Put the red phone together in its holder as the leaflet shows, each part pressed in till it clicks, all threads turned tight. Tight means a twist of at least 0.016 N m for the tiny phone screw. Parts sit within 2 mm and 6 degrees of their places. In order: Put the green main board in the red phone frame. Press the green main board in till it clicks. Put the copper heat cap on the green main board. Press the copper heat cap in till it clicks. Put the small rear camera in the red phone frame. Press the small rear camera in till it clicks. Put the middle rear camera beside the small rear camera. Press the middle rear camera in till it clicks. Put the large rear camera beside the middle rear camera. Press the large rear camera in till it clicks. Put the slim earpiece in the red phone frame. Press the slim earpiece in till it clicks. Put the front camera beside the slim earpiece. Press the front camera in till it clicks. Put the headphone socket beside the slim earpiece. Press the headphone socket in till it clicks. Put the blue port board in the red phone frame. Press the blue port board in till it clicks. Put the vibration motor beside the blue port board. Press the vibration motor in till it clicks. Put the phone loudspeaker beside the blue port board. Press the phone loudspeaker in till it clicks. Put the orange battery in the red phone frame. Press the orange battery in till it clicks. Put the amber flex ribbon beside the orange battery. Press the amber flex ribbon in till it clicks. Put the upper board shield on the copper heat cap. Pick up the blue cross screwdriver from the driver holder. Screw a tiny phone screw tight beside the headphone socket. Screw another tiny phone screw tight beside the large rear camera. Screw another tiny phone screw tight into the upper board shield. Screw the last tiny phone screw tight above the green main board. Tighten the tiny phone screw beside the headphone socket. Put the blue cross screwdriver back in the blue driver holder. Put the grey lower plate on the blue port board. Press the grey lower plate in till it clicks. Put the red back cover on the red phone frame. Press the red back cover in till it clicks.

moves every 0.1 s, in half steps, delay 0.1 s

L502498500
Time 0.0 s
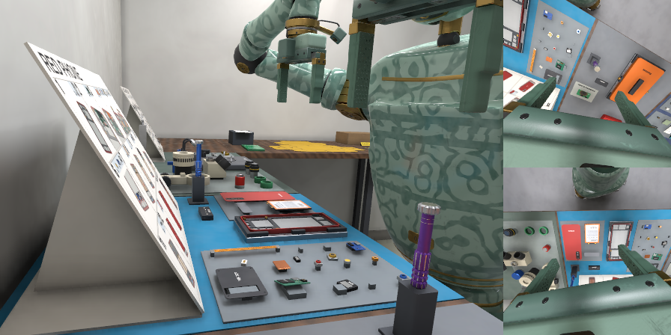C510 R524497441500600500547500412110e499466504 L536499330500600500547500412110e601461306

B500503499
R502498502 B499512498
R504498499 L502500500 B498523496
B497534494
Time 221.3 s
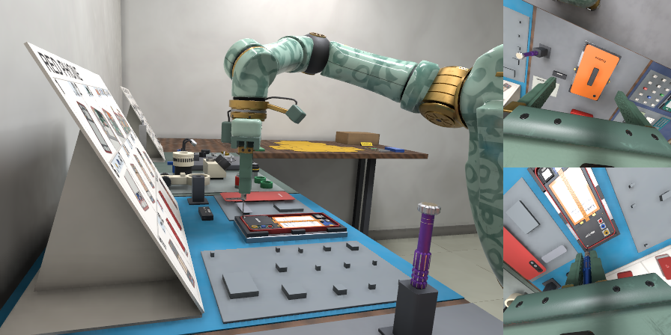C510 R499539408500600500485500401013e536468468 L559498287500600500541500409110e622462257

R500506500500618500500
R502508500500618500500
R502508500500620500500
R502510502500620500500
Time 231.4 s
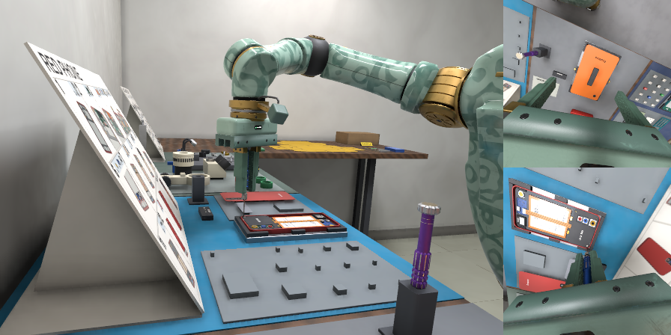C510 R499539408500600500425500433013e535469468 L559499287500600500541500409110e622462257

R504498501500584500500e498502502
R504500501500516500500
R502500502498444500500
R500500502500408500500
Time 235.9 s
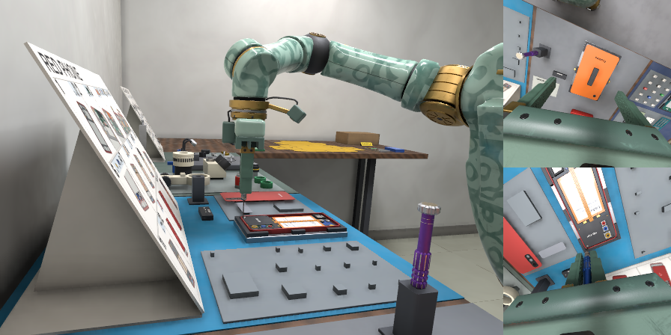C510 R499539408500600500509500400013e536468468 L559499287500600500541500409110e622461257

R500504502498616500500
R500506500500618500500
R500508500500618498500
R502508500500618500500
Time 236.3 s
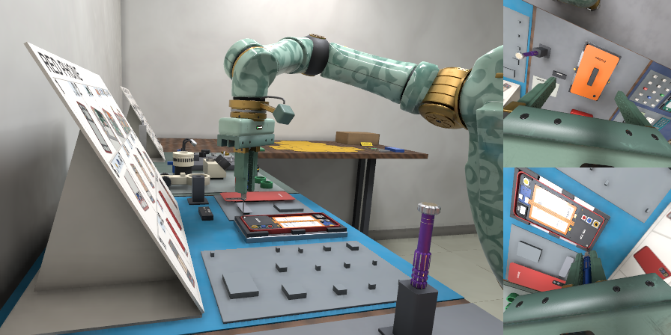C510 R499539408500600500435500424013e535469468 L559498287500600500541500409110e622462257

R502510502500618500500
R502510502500618500500e498506500
R505510503500620498500
R505510503500620498500
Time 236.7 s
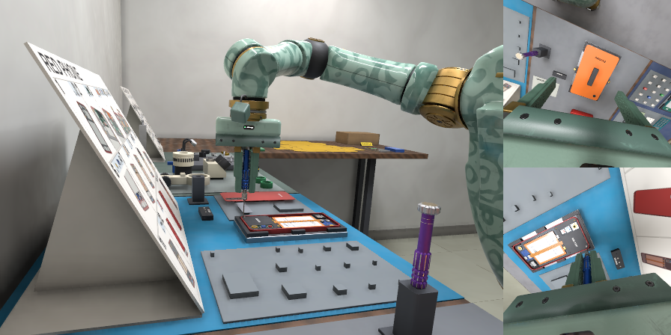C510 R499539408499600500400499502013e535470468 L559499287500600500541500409110e622462257

R505510503500618498500
R504510501500618498500
R504510501499618496500
R504510499499618496500e498508500
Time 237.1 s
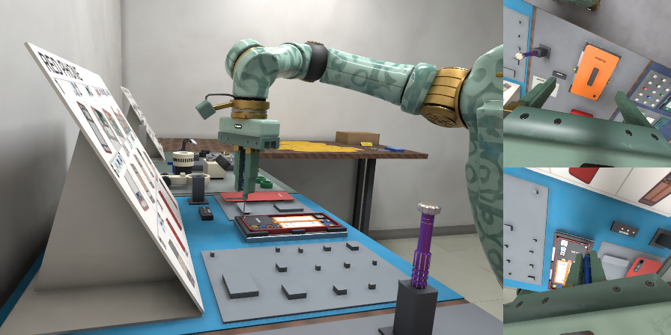C510 R499539408498600500438499579013e535472469 L559499287500600500541500409110e622462257

R504510499499618496500
R506510499500618498500
R506510499499620496500
R504510499497618496500
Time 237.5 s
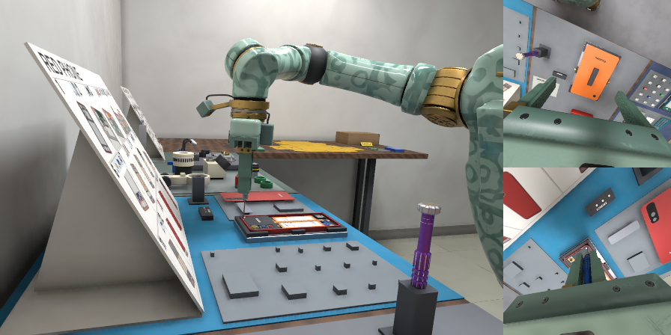C510 R499539408498600501522500598013e535474470 L559498287500600500541500409110e622461257

R504510497497618496500
R504510497498618498500e498512502
R504510497498618498500e498510500
R504510497498618498500e498514502
